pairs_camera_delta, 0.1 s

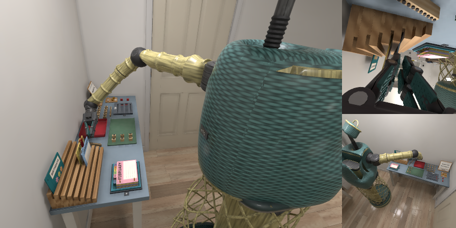R -492 121 1072, 24 79 -57, 97 -15 20, 8. Base. Camera 1596, 8 -86 -50

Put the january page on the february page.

position x=-6 y=+3 z=-7 rotation rx=-0.3 ry=+0.8 rz=+0.5 grip=+1 | base forward=+0 left=+0 turn_left=+0.0
